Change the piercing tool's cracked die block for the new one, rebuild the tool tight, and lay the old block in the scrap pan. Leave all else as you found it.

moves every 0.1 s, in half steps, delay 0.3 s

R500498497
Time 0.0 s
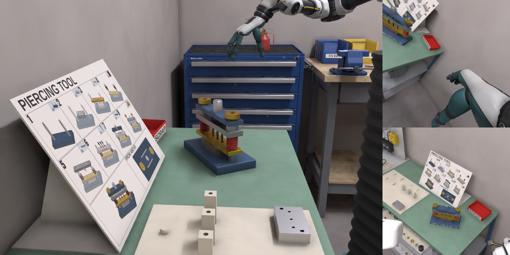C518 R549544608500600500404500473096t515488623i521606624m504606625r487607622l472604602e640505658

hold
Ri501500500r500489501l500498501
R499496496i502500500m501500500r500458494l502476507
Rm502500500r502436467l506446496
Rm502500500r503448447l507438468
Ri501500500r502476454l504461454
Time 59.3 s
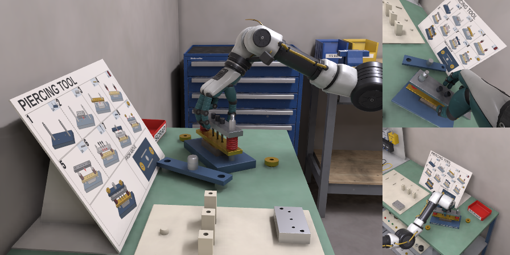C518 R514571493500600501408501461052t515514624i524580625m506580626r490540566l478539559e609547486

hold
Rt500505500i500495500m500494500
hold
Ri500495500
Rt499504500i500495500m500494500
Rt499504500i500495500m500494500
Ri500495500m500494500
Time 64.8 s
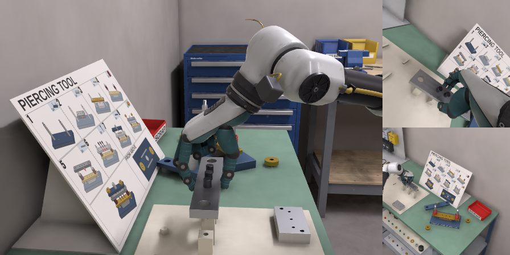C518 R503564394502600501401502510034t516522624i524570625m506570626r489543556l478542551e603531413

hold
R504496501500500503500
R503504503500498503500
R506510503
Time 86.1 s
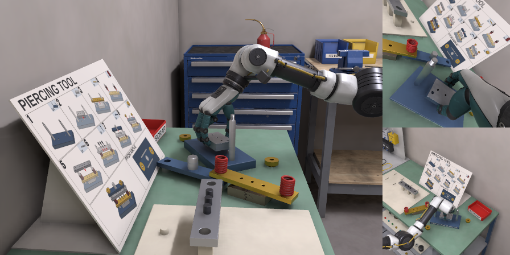C518 R513582493502600500408502461046t515516624i524576625m507577626r490543556l478542551e610550485

R506508497501500501500
R506504497
R504498499
hold
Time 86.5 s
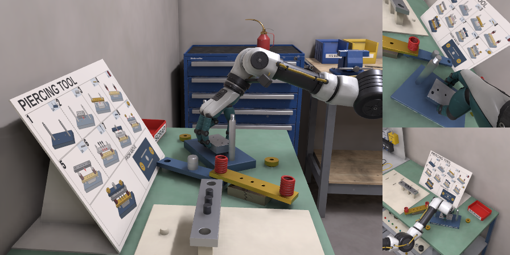C518 R514584493501600501408501461046t515516624i524576625m507577626r490543556l478542551e611552486

hold
R504498499t503528493i498486497m499486495
Rt501510499i499495500m500495499
Rt500499500i500501500m500501500
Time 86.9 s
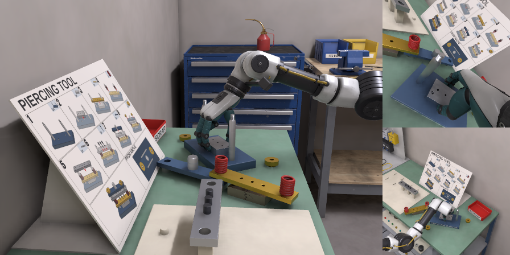C518 R514586492500600502408501461046t515516624i524576625m507577626r490543556l478542551e612553486

R504494499t500497500i500503500m500503500
R504476499t500496500i500505500m500505500
R504454499t500492500i500510500m500509500r500498504l501498503
R503428494501502501500t500495500i500506500m500506500l500499503
R499420484501500501500t500498500i500502500m500502500r500498507l500499504
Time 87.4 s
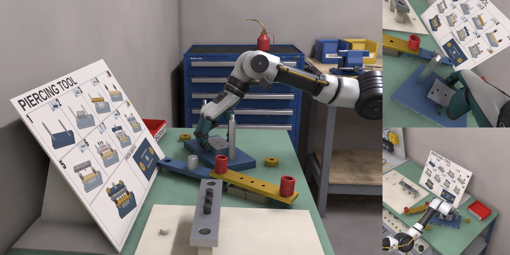C518 R514585492500600502408501461051t515513625i524579625m507579626r490543556l478542551e612553486

R488436459500490500500t500501500r500500504l500499502
R478462432500482500500t500502500r500500503l501498504
R470482412503478500500r500500502
R468492405501478501500r500500502l501499503
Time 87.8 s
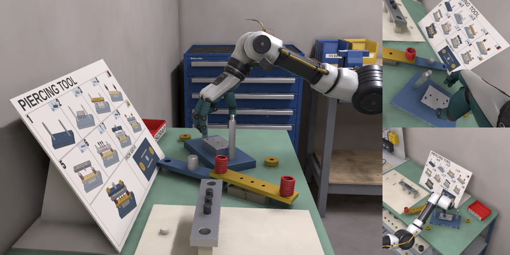C518 R513572491500600502408500461063t515508625i524585626m507585626r490541561l478541555e609549485

R470496401501476501500r500500502l500500502
R478500404503476503500r500500502
R506508410503476503500
R539520420500476503500r500499501
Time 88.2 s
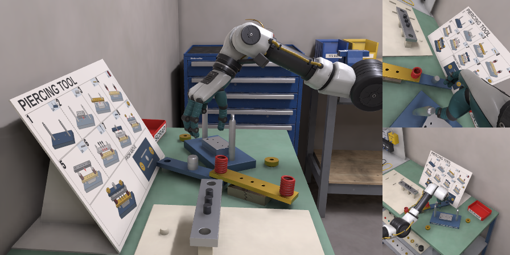C518 R506569472499600502416501446060t515509625i524585626m507585626r490541564l479539558e601543470

R564528431500476503500
R578532437500476500500
R585534438500478500500
R582534441500478500500
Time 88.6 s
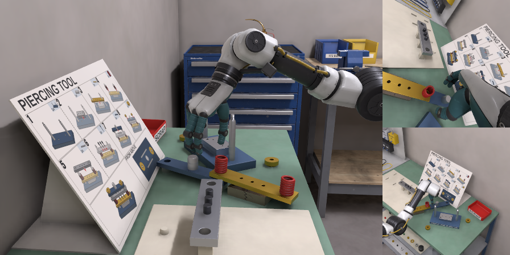C518 R508573454497600504426500432060t515509625i524585626m507585626r490540566l479539559e600546462

R567528451500482500500
R551520464499486499500
R528508480
R513500493
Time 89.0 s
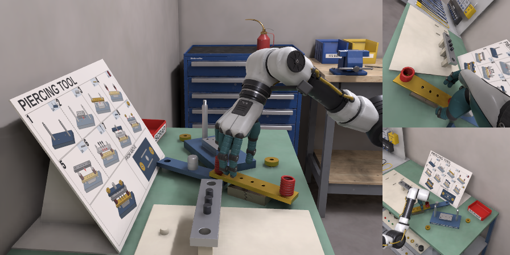C518 R524580442495600504438500421060t515509625i524585626m507585626r490540566l479539559e610563467

hold
hold
hold
hold
R500496500
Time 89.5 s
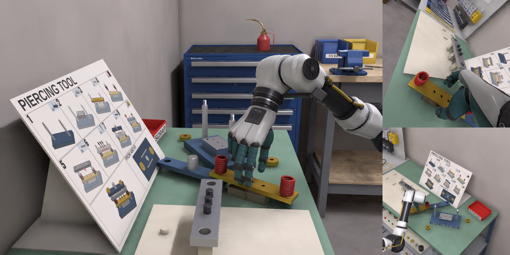C518 R529582438496600503442500419060t515509625i524585626m507585626r490540566l479539559e614568468

hold
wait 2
R501506499
R501518499501500501500
R503522500
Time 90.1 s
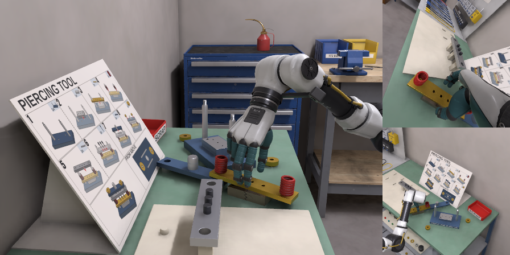C518 R529582438496600503442500419060t515509625i524585626m507585626r490540566l479539559e614568468

R503518500
R503510500
hold
hold
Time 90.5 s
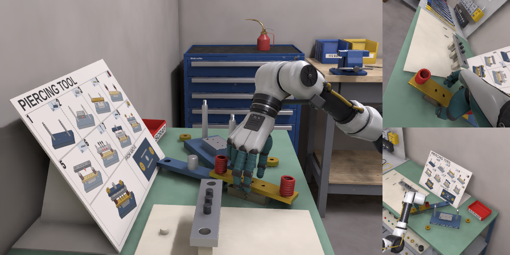C518 R529586439495600504442500419060t515509625i524585626m507585626r490540566l479539559e615569468

hold
Rt500504500i500496500m500494500
hold
Rt500504500i500496500
Rt500504500i500495500m500494500
Rt500504500i500495500m500494500
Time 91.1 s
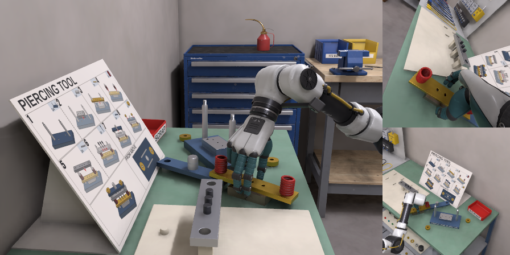C518 R529588439495600504442500419059t515510625i524584626m507583626r490540566l479539559e616570468

Rt500504500i500495500m500494500
Rt500504500i500494500m500499500
Rt499504500i500494500m500501499
Rt499504500i500494500
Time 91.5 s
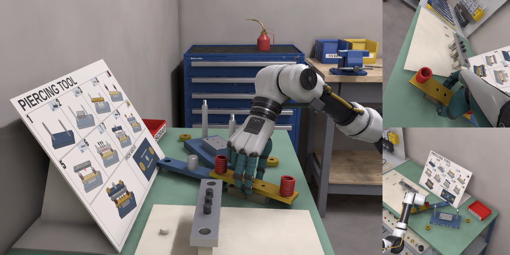C518 R529588439495600504442500419047t515515625i524578626m507576626r490540566l479539559e616570468

Rt500505500i500493500
Rt500505500i500498500
Rt501507499i499495499m499497500
Rt502520495i499488497m499490498r500500497l500500498
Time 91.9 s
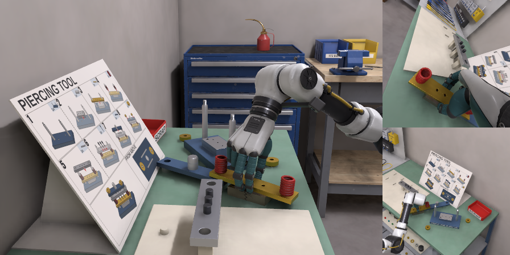C518 R529587438495600504442500419039t515520625i524572626m507576625r490540566l479539559e615570468

Rt503532489i498481494m499485495l501500497
Rt503534488i498479494m500485495r500500497
R504496499t503534487i497477493m500484494r500500497l501501497
R504488499r500500497
R503476500m499484495r500500497l500500498
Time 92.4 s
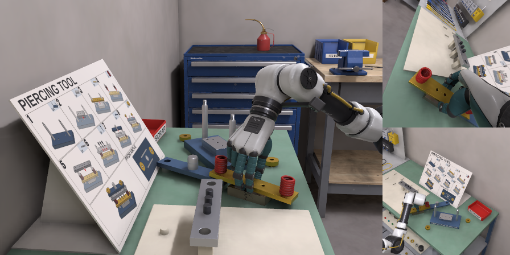C518 R529587439495600503442500419035t515523624i524572626m506573625r490540564l479539558e615570468

R500458506r500500497l500500498
R498440516499504501500
R494424531499510501500r500501497l500501498
R490418549500516500500
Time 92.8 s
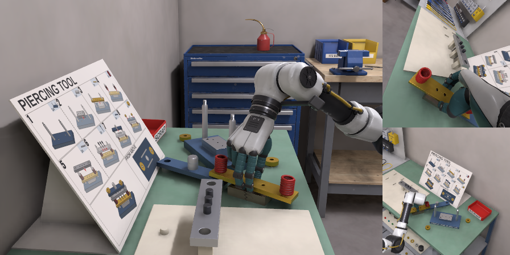C518 R529586439496600504442501419034t515523624i524572626m506572625r490540560l479540554e615570468

R485412562499518499500
R484412569499520499500r499501499l500501499
R482410573499522499500
R481414578499524499500
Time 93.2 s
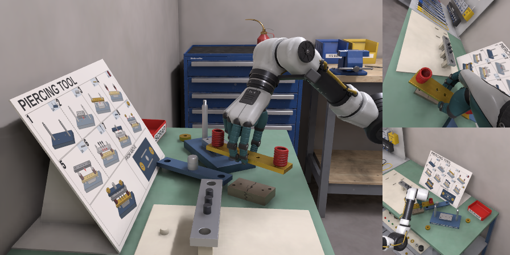C518 R526572447496600504435500424034t515523624i523571626m506572625r491541557l479541552e612563472

R480428585499526499500r500501499
R478444595499528499500
R478464600499528499500
R475478600499530499500
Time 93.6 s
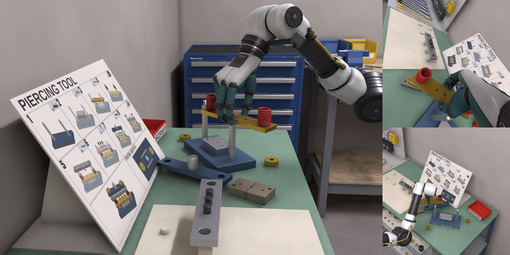C518 R522556463498600502424500435034t515523624i523571626m506572625r490541557l478541551e607552477

R478490586499528499500
R485500568500524500500
R493514544
R497524523501504501500
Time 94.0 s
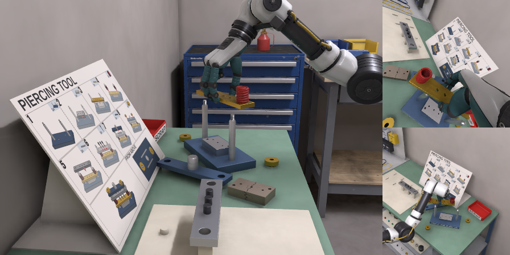C518 R516550484501600500412501453034t515523624i523571626m506572625r490542556l478541551e604541480

R501518507
hold
R506492497
hold
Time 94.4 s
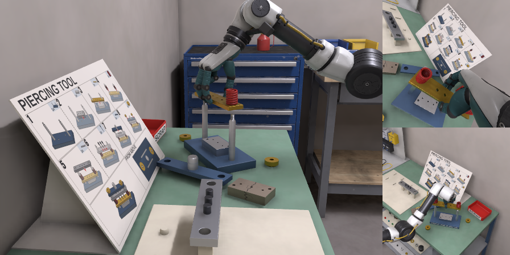C518 R513555493501600500408501461034t515523624i523571626m506572625r490542556l478541551e604538482

hold
R509498497504502501500
R511506497507502501500
R511514497
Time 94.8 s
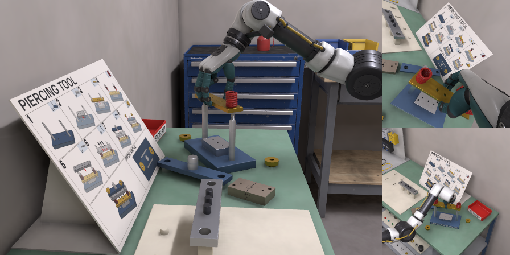C518 R513556493501600500408501461034t515523624i523571626m506572625r490542556l478541551e604539482

R507516499501500501500
R504516499
R504516499
R506520497
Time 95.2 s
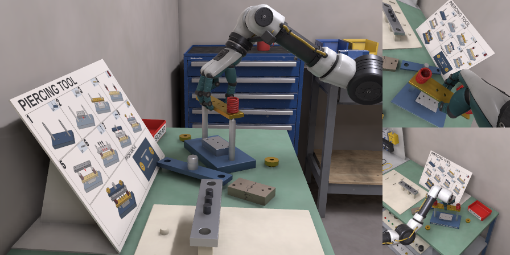C518 R514559493500600504408502461034t515523624i523571626m506572625r490542556l478541551e606542484

R506524497
R504530499
R506534500
R506536500
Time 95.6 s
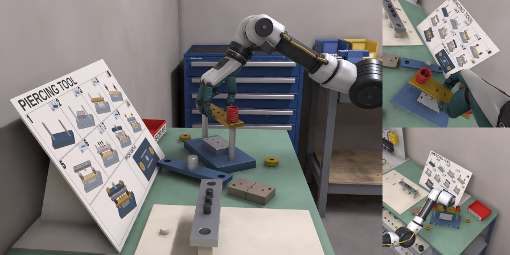C518 R514565493500600504408501461034t515523624i523571626m506572625r490542556l478541551e608545485

R507536499
R506534497
R504528499
R506520500
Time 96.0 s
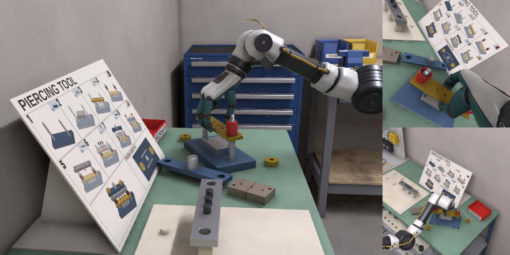C518 R514574493500600504408501461034t515523624i523571626m506572625r490542556l478541551e610549486

R506512500
R506502497
R506496497
hold
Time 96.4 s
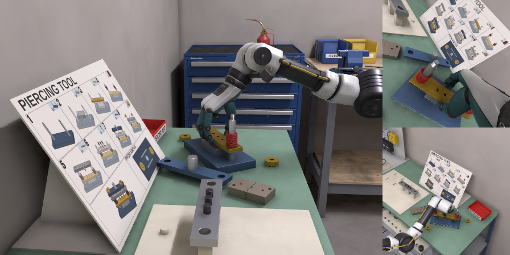C518 R514581493500600504408501461034t515523624i523572626m506572625r490542556l478541551e612552487

hold
R506498497t501518496i499489498m500492498
Rt501500500i500499500m500499500
Rt500498500i500502500m500502500
R506494500t500496500i500504500m500504500
R506474500t500490500i500510500m500510500r500499502l500499502
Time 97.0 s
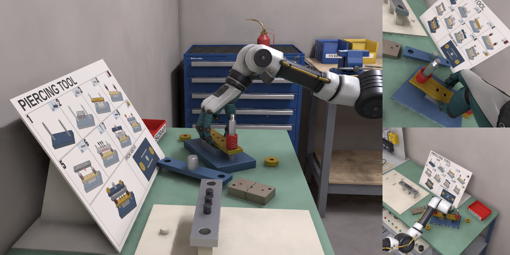C518 R514581493499600503408501461034t515523624i523571626m506572625r490542556l478541551e612552487

R501450496i500510500m500511500r500497503l500499504
R493430479500502500500t500494500i500506500m500505500r500499506l500499503
R483428457500504500500t500499500i500500499m500499500r500499504l501499505
R471446433500510500500r500500503
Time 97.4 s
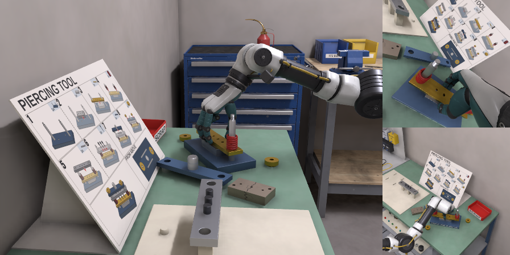C518 R514580493500600503408501461044t515518624i523576626m506577626r490542556l478541552e612552487

R461472415500516500500r500500502l501499504
R460490402500516500500r500500502l500500502
R464496398500514500500r500500502
R474496397499514501500r500500502l500500501
